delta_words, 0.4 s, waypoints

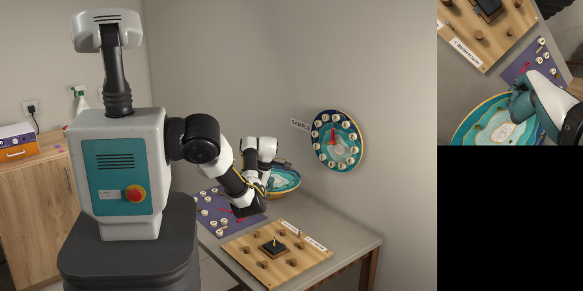R 164 846 1410, 35 80 48, -65 58 -49, 0, tips 22 43 80, 20 37 110, 5 39 111, -11 46 116, -22 38 61. Base. Camera 1729, -1 41 91, 100 4 0

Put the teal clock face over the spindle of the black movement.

R left 25 up 5 near 104 tipaway 1 cw 11t500501501i499489487m500487484r500496498l500500501 B500500500
